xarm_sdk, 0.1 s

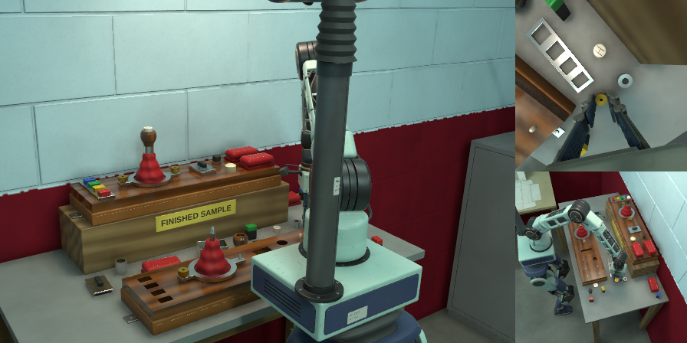R 469 -301 30, 0 1 -100, 87 -49 0, 25. Base. Camera -784 778 751, 77 -55 -32, -57 -82 3
arm.set_servo_cartesian([469.1, -301.4, 29.8, -180.0, -0.4, 60.7])
arm.set_gripper_position(151)
base.move(0.0, 0.0, 0.0)

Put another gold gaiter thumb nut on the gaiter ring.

arm.set_servo_cartesian([462.4, -279.9, 58.8, -180.0, -0.4, 65.7])
arm.set_gripper_position(100)
base.move(0.0, -0.1, 0.0)
